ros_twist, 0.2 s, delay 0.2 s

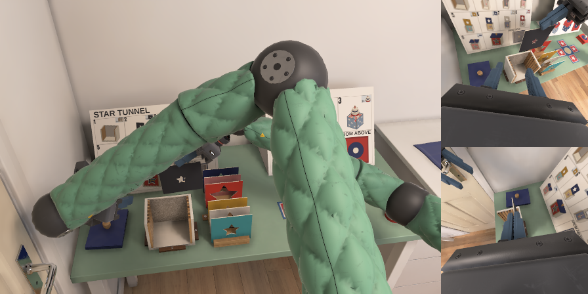R 859 368 1061, 7 80 -60, 100 -9 0, 1. L 747 536 1067, 67 -48 -56, -58 -81 0, 48. Base. Camera 68 445 1719, 77 -19 -61, -24 -97 0

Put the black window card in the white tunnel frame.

right_twist: {linear: {x: 0.002, y: 0.050, z: -0.002}, angular: {x: -0.04, y: -0.02, z: 0.03}}
right_gripper: {position: 0.000}
left_twist: {linear: {x: 0.000, y: 0.000, z: 0.000}, angular: {x: 0.00, y: 0.00, z: 0.00}}
left_gripper: {position: 0.048}
cmd_vel: {linear: {x: 0.000, y: 0.000}, angular: {z: 0.00}}
